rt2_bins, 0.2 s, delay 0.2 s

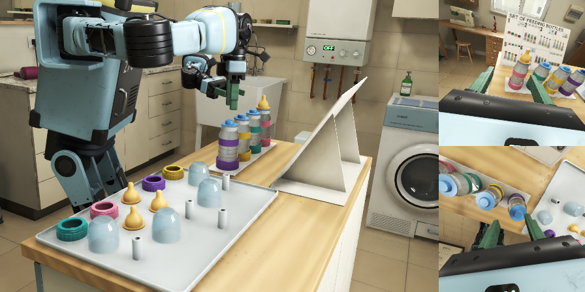R 442 -209 193, 1 0 -100, 25 -97 0, 53. L 436 117 161, 89 -42 -18, -43 -90 -1, 74. Base. Camera 509 -1300 416, -8 95 -31, 99 10 5

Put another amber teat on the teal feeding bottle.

0 113 94 123 128 128 128 133 128 128 128 128 128 128 83 128 128 128
